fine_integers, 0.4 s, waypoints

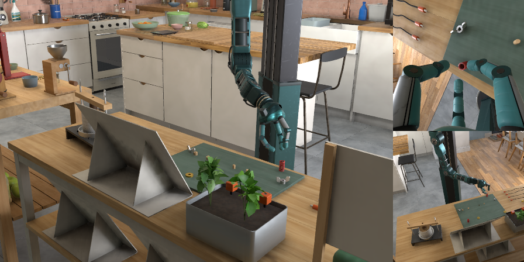R 97 493 104, -10 51 -85, 35 -78 -51, 37, tips 0 -27 152, 23 13 153, -23 13 152. Base. Camera 778 1880 713, -24 -91 -34, -97 26 0
9657,49317,10406,-25440,-5008,27,3676,0,-2697,15249,2288,1321,15264,-2309,1333,15247,0,0,0

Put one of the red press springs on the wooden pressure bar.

8646,50266,9486,-25285,-5287,173,3719,0,-2757,15242,2285,1388,15274,-2350,1326,15257,17,-2,2
